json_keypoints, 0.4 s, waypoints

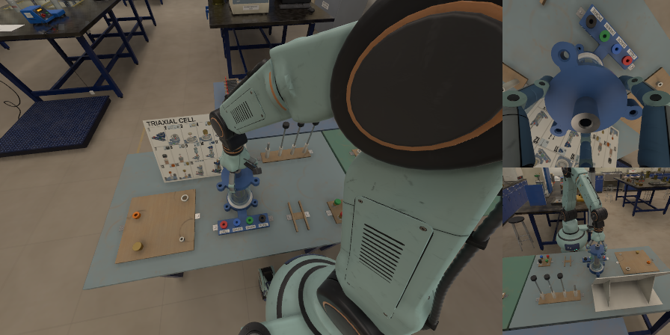R 369 196 200, 1 0 -100, -19 98 0, 106, tips 0 -61 147, 52 30 147, -54 30 147. Base. Camera 41 198 718, 56 -9 -82, -16 -99 0
{"arm": {"points": [368.4, 196.4, 319.6, 380.9, 134.4, 199.9, 357.1, 257.7, 199.4], "thumb": [0.0, -61.0, 147.0], "index": [52.4, 29.7, 147.1], "middle": [-53.6, 29.5, 146.9]}, "base": [0.0, 0.0, 0.000]}

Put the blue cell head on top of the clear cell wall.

{"arm": {"points": [368.8, 195.0, 318.0, 378.6, 140.0, 197.5, 358.0, 252.0, 198.5], "thumb": [0.0, -62.0, 147.0], "index": [52.5, 29.7, 148.1], "middle": [-53.6, 29.5, 148.0]}, "base": [-0.2, 0.1, 0.000]}
